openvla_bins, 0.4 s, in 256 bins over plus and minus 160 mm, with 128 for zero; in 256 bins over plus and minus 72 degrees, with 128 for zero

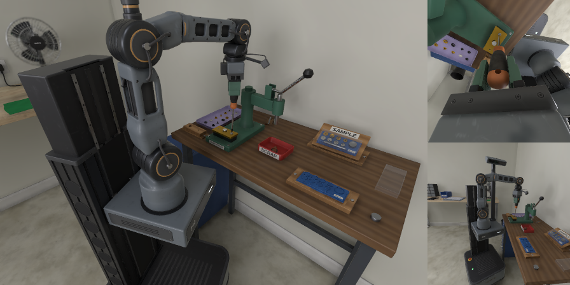R 71 -187 808, 1 84 54, 1 54 -84, 33. Base. Camera 1345, -1 -85 -53

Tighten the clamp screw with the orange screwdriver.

127 127 129 127 56 82 0 128 128 128
